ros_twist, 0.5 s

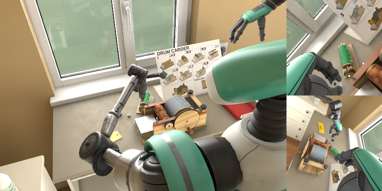R 477 -336 1280, -1 1 -100, 28 96 1, 96, tips 15 -12 123, 21 106 124, 4 106 125, -13 107 122, -28 104 102. L 595 99 1026, 0 2 -100, -96 27 0, 8, tips 15 -35 124, 23 -56 125, 6 -59 126, -10 -40 58, -21 -40 53. Base. Camera -215 330 1655, 77 -23 -59, -32 -95 -5

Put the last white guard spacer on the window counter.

right_twist: {linear: {x: 0.000, y: 0.000, z: 0.000}, angular: {x: 0.00, y: 0.00, z: 0.00}}
right_gripper: {position: 0.096}
right_thumb: {thumb_x: 0.000, thumb_y: 0.000, thumb_z: 0.000}
right_index: {index_x: 0.000, index_y: 0.000, index_z: 0.000}
right_middle: {middle_x: 0.000, middle_y: 0.000, middle_z: 0.000}
right_ring: {ring_x: 0.000, ring_y: 0.000, ring_z: 0.000}
right_little: {little_x: 0.000, little_y: 0.000, little_z: 0.000}
left_twist: {linear: {x: -0.033, y: 0.141, z: -0.033}, angular: {x: 0.00, y: 0.00, z: 0.00}}
left_gripper: {position: 0.000}
left_thumb: {thumb_x: 0.000, thumb_y: 0.000, thumb_z: 0.000}
left_index: {index_x: 0.000, index_y: 0.000, index_z: 0.000}
left_middle: {middle_x: 0.000, middle_y: 0.000, middle_z: 0.000}
left_ring: {ring_x: -0.002, ring_y: -0.003, ring_z: -0.001}
left_little: {little_x: 0.000, little_y: 0.000, little_z: 0.000}
cmd_vel: {linear: {x: 0.000, y: 0.000}, angular: {z: 0.000}}
